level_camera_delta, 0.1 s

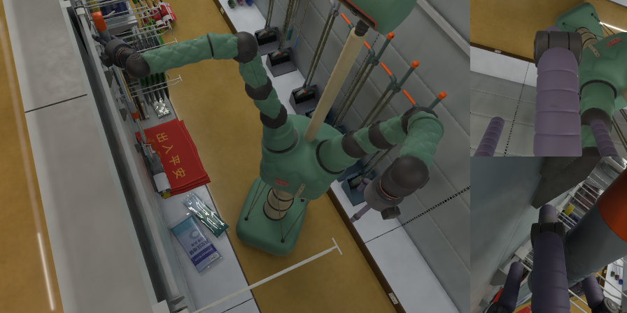R -421 905 910, -65 31 69, 18 -82 54, 66. L 417 900 309, 0 100 0, -93 0 36, 102. Camera 1564, 5 89 46, 100 -5 0

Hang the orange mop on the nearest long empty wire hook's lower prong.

R500500500500500500460 L500500500500500500500
